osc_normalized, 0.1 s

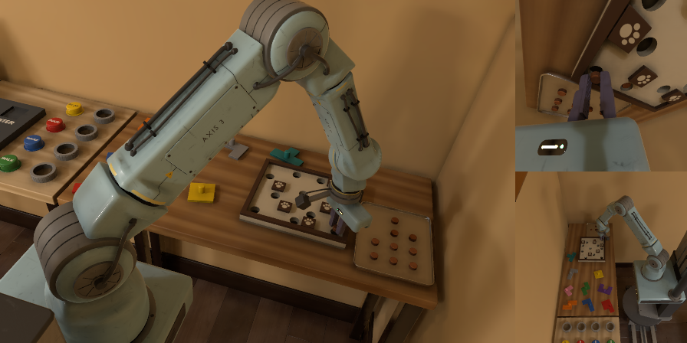R 429 -345 44, 1 1 -100, 72 70 1, 15. Base. Camera -249 -307 726, 74 16 -65, 28 -96 7

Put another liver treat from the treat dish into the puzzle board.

[-0.001, 0.000, -0.005, 0.000, 0.000, 0.000, 0.72, 0.000, 0.000, 0.000]
